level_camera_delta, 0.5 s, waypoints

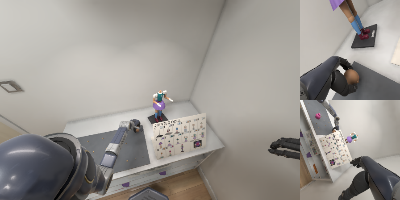R 456 356 89, 26 94 22, -62 0 78, 96, tips 15 -12 123, 21 106 124, 4 106 125, -13 107 122, -28 104 102. L -118 794 484, 0 100 0, -29 0 -96, 41, tips 15 -17 124, 24 -73 125, 7 -74 125, -10 -40 62, -21 -40 56. Base. Camera 849, 0 68 74, 100 0 0

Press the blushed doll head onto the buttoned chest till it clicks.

R501500500t500500500 L500480500500500500485t501479496i499510498m500511497r500499496l500499496 B499501500
